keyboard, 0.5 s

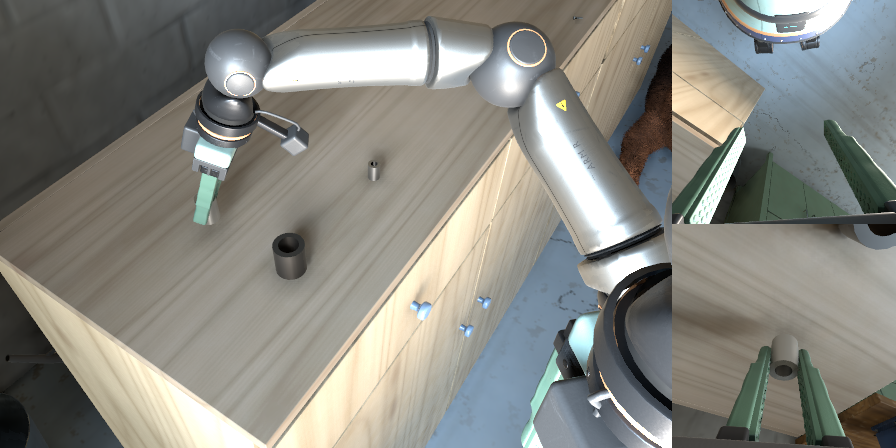R -182 547 544, -33 94 6, -16 0 -99, 24. L 118 342 102, 0 100 0, 18 0 -98, 80. Camera 596, -2 73 68, 100 3 0

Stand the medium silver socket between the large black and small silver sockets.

R> d50 r6 w6 e2 x24
